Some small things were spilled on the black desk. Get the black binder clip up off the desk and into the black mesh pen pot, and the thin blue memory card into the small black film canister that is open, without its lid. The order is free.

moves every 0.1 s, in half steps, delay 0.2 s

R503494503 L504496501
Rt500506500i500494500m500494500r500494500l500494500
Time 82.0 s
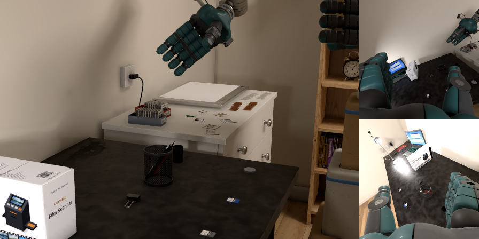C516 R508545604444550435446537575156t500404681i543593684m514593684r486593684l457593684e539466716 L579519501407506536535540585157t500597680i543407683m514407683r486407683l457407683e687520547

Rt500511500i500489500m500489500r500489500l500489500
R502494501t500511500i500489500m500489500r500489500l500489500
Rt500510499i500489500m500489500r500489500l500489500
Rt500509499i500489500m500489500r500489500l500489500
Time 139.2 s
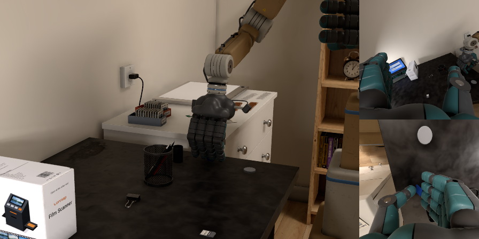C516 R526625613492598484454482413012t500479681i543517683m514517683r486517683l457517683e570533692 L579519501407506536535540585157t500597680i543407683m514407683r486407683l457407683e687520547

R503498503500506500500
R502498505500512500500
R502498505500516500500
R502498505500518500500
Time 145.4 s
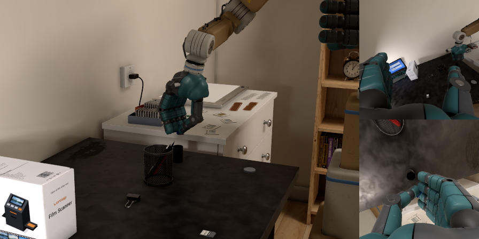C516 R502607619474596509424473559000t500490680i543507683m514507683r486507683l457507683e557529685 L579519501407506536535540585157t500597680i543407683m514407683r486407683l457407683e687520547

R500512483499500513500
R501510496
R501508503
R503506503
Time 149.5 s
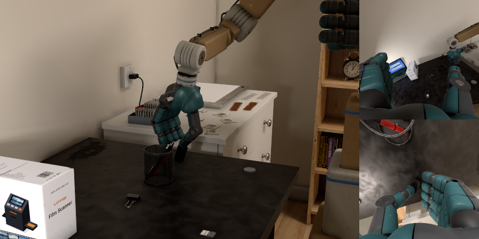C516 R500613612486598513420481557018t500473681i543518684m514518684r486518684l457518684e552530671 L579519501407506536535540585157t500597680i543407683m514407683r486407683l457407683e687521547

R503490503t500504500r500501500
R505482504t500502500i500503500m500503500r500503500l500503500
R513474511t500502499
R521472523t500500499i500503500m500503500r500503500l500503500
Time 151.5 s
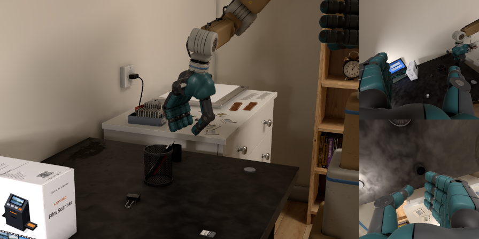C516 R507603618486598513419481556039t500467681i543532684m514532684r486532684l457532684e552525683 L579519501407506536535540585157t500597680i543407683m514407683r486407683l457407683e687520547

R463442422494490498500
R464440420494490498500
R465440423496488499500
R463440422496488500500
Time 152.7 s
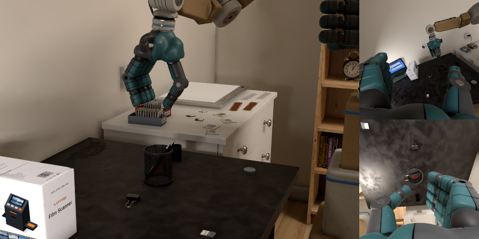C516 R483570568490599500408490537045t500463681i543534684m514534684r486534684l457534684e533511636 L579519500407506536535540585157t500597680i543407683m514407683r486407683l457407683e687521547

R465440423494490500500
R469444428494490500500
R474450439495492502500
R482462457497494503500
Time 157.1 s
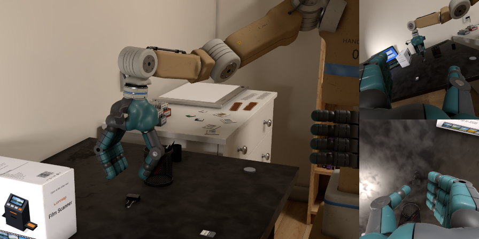C516 R470611541492599494404494526045t500463681i543534684m514534684r486534684l457534684e531551607 L579579501407506536535540585157t500597680i543407683m514407683r486407683l457407683e687583547

R507518503
R510532502500504500500
R510540502
R510542502499504502500
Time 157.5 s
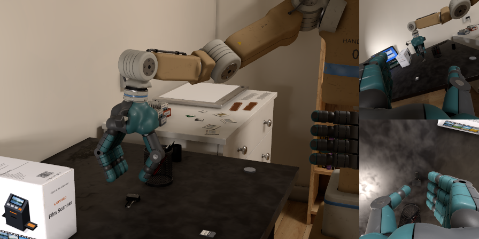C516 R470615540492599494404494526045t500463681i543534684m514534684r486534684l457534684e532552607 L579579501407506536535540585157t500597680i543407683m514407683r486407683l457407683e687583547

R507536503
R507526505
R506516502
R505510504
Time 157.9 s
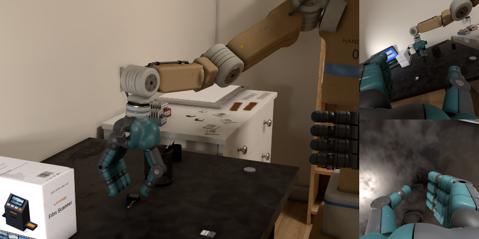C516 R471625540491599494404494529045t500463681i543534684m514534684r486534684l457534684e533555606 L579579501407506536535540585157t500597680i543407683m514407683r486407683l457407683e687583547

R506504502
hold
hold
hold
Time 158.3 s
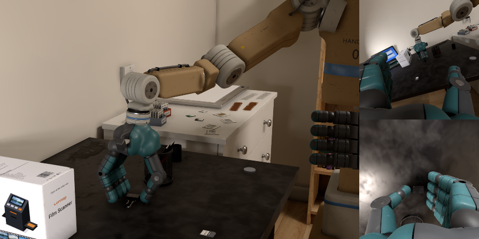C516 R471627540491599494404493529045t500463680i543534684m514534684r486534684l457534684e534555605 L579579501407506536535540585157t500597680i543407683m514407683r486407683l457407683e687583547

R507500505
R507502505t500499500
hold
R504502506500500500500
Rt500498501
hold
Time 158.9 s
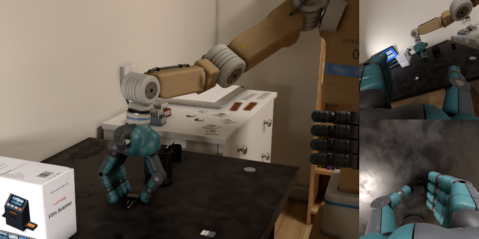C516 R471627540492599494404494529044t500464680i543534684m514534684r486534684l457534684e534554605 L579579501407506536535540585157t500597680i543407683m514407683r486407683l457407683e687583547

Rt500498501
R507500505t500498501
hold
Rt500502501i500496500m500496500r500496500l500496500
Rt500505501i500494500m500494500r500494500l500494500
Rt500505500
Rt500506500i500494500m500494500r500494500l500494500
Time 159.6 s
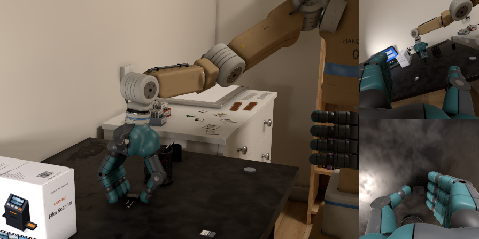C516 R471627540492600494404494528041t500464681i543531684m514531684r486531684l457531684e534554605 L579579501407506536535540585157t500597680i543407683m514407683r486407683l457407683e687583547

Rt500506500i500494500m500494500r500494500l500494500
Rt500506500i500494500m500494500r500494500l500494500
Rt500506500i500494500m500494500r500494500l500494500
Rt500506500i500494500m500494500r500494500l500494500
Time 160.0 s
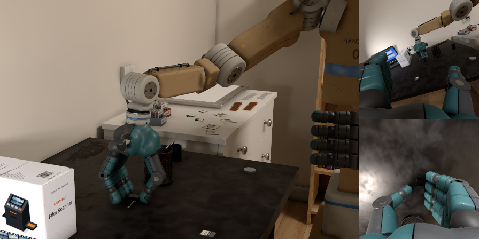C516 R471627540492600494404495528030t500469681i543524684m514524684r486524684l457524684e534554605 L579579501407506536535540585157t500597680i543407683m514407683r486407683l457407683e687583547

Rt500501500i500494500m500494500r500500499l500494500
Ri500494499m500494499l500494499
Ri500493499m500493499r500502499l500493499
hold
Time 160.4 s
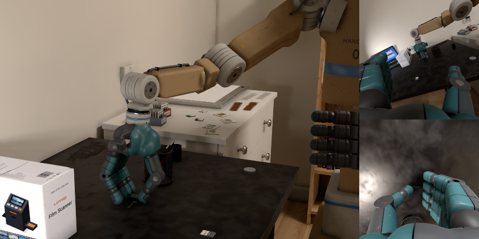C516 R471627540492599494404494529026t500469681i543521684m514521684r486521684l457521684e534554605 L579579501407506536535540585157t500597680i543407683m514407683r486407683l457407683e687583547

R506502507
Ri500494500m500494500l500494500
hold
Ri500494499m500494499l500494499
Ri500493499m500493499l500493499
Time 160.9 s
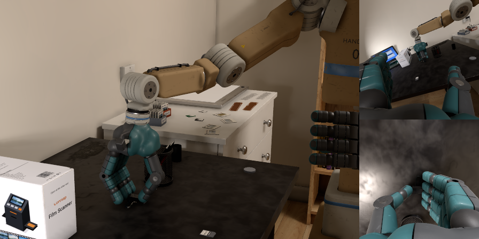C516 R471627540492599494404494529025t500468681i543519684m514519684r486519684l457519684e534554605 L579579501407506536535540585157t500597680i543407683m514407683r486407683l457407683e687583547

Rt500502499
hold
Ri500493499m500493499l500493499
Rt500502499
Rt500501499
Ri500498499m500498499r500498499l500498499
Rt500509497i500496498m500496498r500496498l500496498
Rt500516495i500493497m500493497r500493497l500493497
Rt500520494i500491497m500491497r500492497l500492497
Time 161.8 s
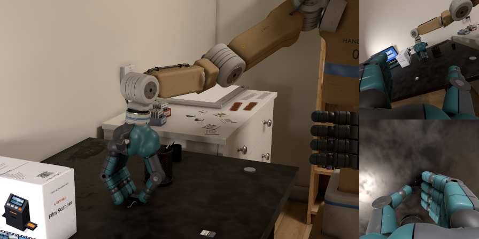C516 R471627540492599494404494528025t500466680i543517684m514517684r486517684l457517684e534554605 L579579501407506536535540585157t500597680i543407683m514407683r486407683l457407683e687583547

hold
hold
R506494507
R506484507
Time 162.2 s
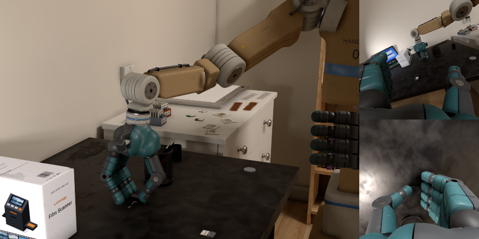C516 R471627540492599494404494528023t500468680i543516683m514516683r486516683l457516683e534554605 L579579501407506536535540585157t500597680i543407683m514407683r486407683l457407683e687583547

R505464508
R508444512499496502500
R510426519499490502500
R513416528502484501500
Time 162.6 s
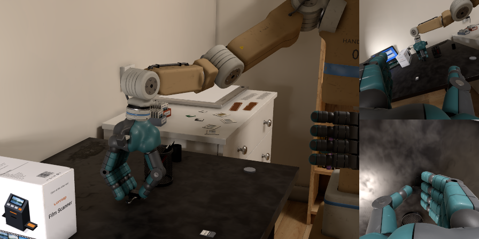C516 R472619541491599494404493526023t500468680i543516683m514516683r486516683l457516683e533556608 L579579501407506536535540585157t500597680i543407683m514407683r486407683l457407683e687583547

R516408538502478501500
R518408548502472501500
R520414555503468503500
R521426557503466503500
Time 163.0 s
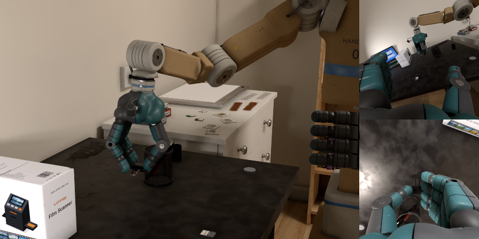C516 R474603548490599493401491512023t500468680i543516683m514516683r486516683l457516683e527556619 L579579501407506536535540585157t500597680i543407683m514407683r486407683l457407683e687583547

R521440557504464501500
R521454557504464501500
R520472559504464501500
R520490559504464501500
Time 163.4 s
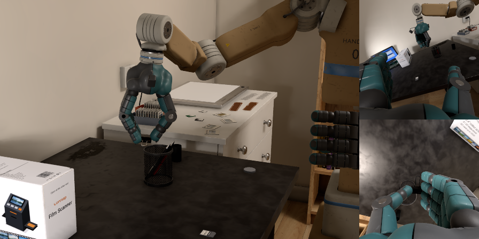C516 R479590560489599492402488485023t500468680i543516683m514516683r486516683l457516683e522553634 L579579501407506536535540585157t500597680i543407683m514407683r486407683l457407683e687583547

R518506554504466501500
R516518547504472501500
R513520535502480501500
R510516523502486501500
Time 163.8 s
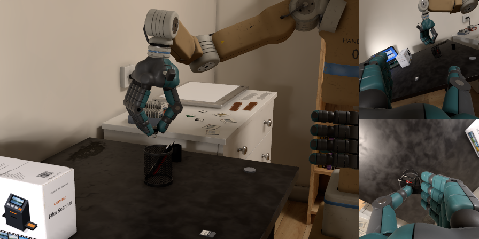C516 R482591571488599492409486461023t500468680i543516683m514516683r486516683l457516683e520552649 L579579501407506536535540585157t500597680i543407683m514407683r486407683l457407683e687583547

R507506511
L504496501
hold
hold
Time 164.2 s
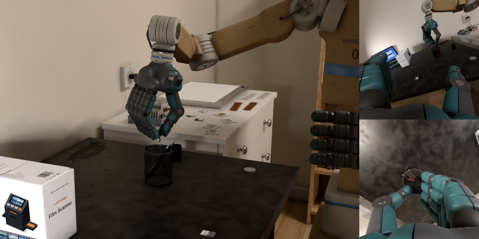C516 R483594574489599492412486455023t500468680i543516683m514516683r486516683l457516683e520552653 L579579501407506536535540585157t500597680i543407683m514407683r486407683l457407683e687583546

R503496503
hold
hold
R502494505
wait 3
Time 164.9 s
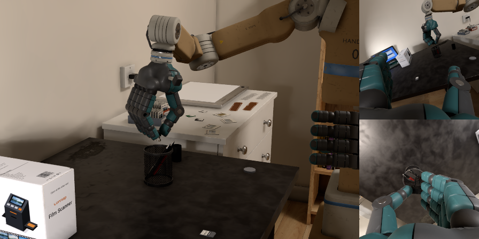C516 R483594574489599492411486456023t500468680i543516683m514516683r486516683l457516683e520551654 L579579501407506536535540585157t500597680i543407683m514407683r486407683l457407683e687583547

R504506501
R504516500
R504524500
R504524500
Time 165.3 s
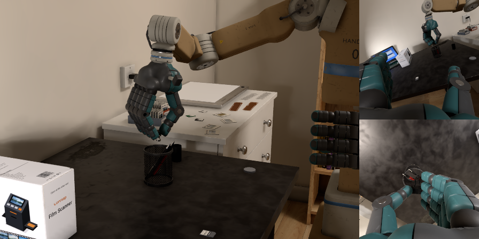C516 R483595574489599492411487456023t500468680i543516683m514516683r486516683l457516683e520553654 L579579501407506536535540585157t500597680i543407683m514407683r486407683l457407683e687583547

R504518501
R504510501t500514496i500494498m500494498r500494498l500494498
Rt500505499i500498499m500498499r500498499l500498499
Rt500499500i500501500m500501500r500501500l500501500
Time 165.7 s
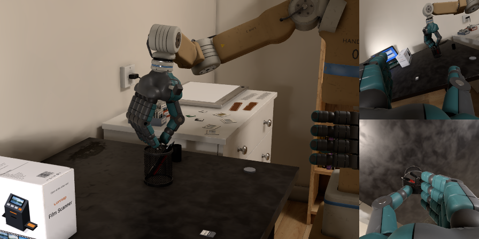C516 R484601574489599492411487456023t500468680i543516683m514516683r486516683l457516683e521556653 L579579501407506536535540585157t500597680i543407683m514407683r486407683l457407683e687583547

Rt500499500i500502500r500502500l500502500
Rt500498500i500502500m500502500r500502500l500502500
Rt500498500i500502500m500502500r500502500l500502500
Rt500494500i500507500m500507500r500507500l500507500
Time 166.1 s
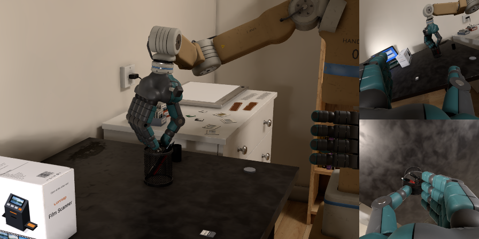C516 R484601574489599492411486456027t500465680i543518684m514518684r486518684l457518684e522556653 L579579501407506536535540585157t500597680i543407683m514407683r486407683l457407683e687583547

Rt500493500i500514500m500514500r500514500l500514500
Rt500496500
Rt500499500
Rt500502500
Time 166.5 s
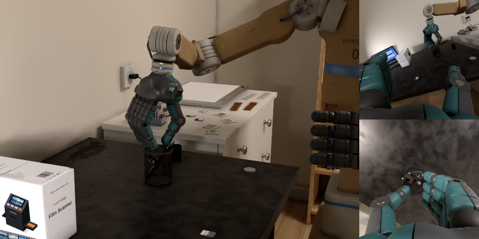C516 R484601574489599492411486456043t500461680i543529684m514529684r486529684l457529684e522556653 L579579501407506536535540585157t500597680i543407683m514407683r486407683l457407683e687583547

Rt500503500
Rt500503500
hold
Rt500502500
hold
R501486503
R503476503
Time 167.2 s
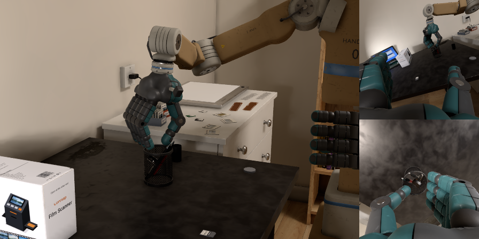C516 R484601574489599492411486456043t500463680i543533684m514533684r486533684l457533684e522556653 L579579501407506536535540585157t500597680i543407683m514407683r486407683l457407683e687583547

R507464505497500503500
R510458508495500509500t500499500i500502500m500502500r500502500l500502500
R514460514489500517500
R520466516485500522500t500497500i500503500m500503500r500503500l500503500
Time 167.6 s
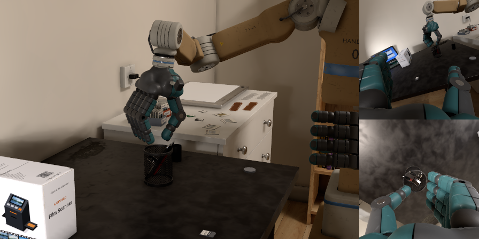C516 R485594575484598489412481456044t500464680i543533684m514533684r486533684l457533684e520552657 L579579501407506536535540585157t500597680i543407683m514407683r486407683l457407683e687583547

R523472517482500525500
R525476518479500526500i500502500m500502500r500502500l500502500
R526478521479500526500t500497501i500502500m500502500r500502500l500502500
R526478521481500527500i500502500m500502500r500502500l500502500
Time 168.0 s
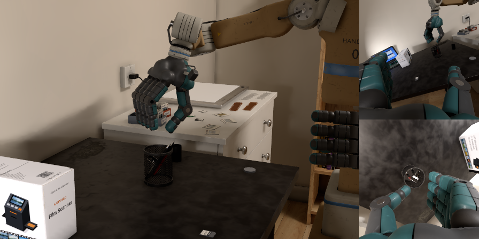C516 R488589577467592478417461460048t500462680i543536684m514536684r486536684l457536684e519539674 L579579501407506536535540585157t500597680i543407683m514407683r486407683l457407683e687583546

R526478521480500529500t500497500i500502500m500502500r500502500l500502500
R526478521480500529500i500502500m500502500r500502500l500502500
R526478521481500527500t500497500i500503500m500503500r500503500l500503500
R526478521482500525500t500498500i500502500m500502500r500502500l500502500
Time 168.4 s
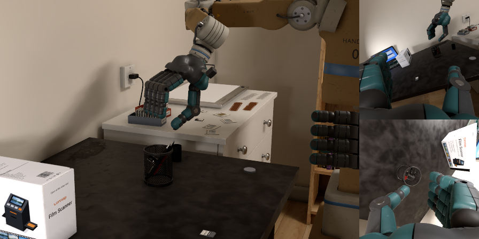C516 R494585581446576464431436468053t500459680i543538684m514538684r486538684l457538684e520517684 L579579501407506536535540585157t500597680i543407683m514407683r486407683l457407683e687583546

R525480520483498523500t500497500i500502500m500502500r500502500l500502500
R521482517483498521500i500502500m500502500r500502500l500502500
R516484515488500515500
R508488512492500510500
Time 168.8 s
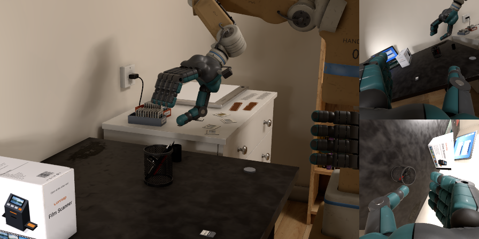C516 R498582583435562456442422476057t500457680i543540684m514540684r486540684l457540684e522505685 L579579501407506536535540585157t500597680i543407683m514407683r486407683l457407683e687583546

R503490508
hold
hold
hold
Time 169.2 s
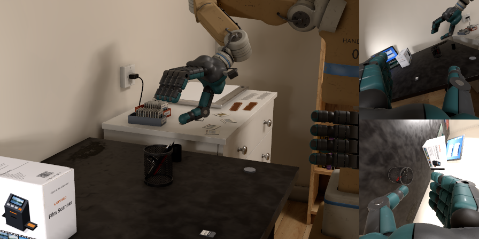C516 R499581584433557453446419478059t500456680i543541684m514541684r486541684l457541684e522508687 L579579501407506536535540585157t500597680i543407683m514407683r486407683l457407683e687583546

hold
hold
hold
hold
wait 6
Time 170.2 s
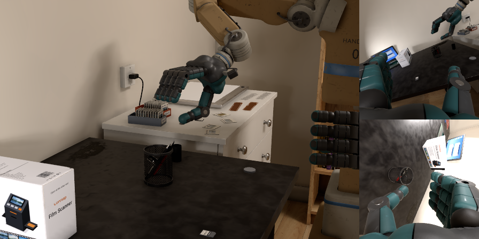C516 R499581584433558454446419478059t500456680i543541684m514541684r486541684l457541684e522508687 L579579501407506536535540585157t500597680i543407683m514407683r486407683l457407683e687583546

hold
hold
hold
hold
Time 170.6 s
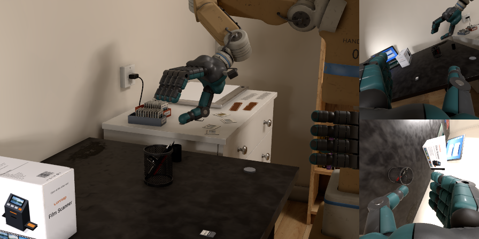C516 R499581584433558454446419478059t500456680i543541684m514541684r486541684l457541684e522508687 L579579501407506536535540585157t500597680i543407683m514407683r486407683l457407683e687583546

hold
hold
hold
hold
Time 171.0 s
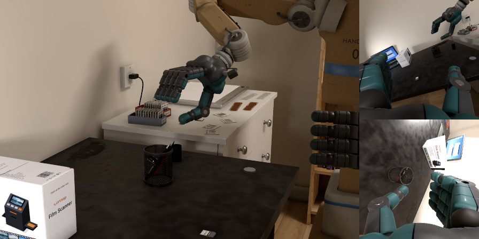C516 R499581584433558454446419478059t500456680i543541684m514541684r486541684l457541684e522508687 L579579501407506536535540585157t500597680i543407683m514407683r486407683l457407683e687583546

done
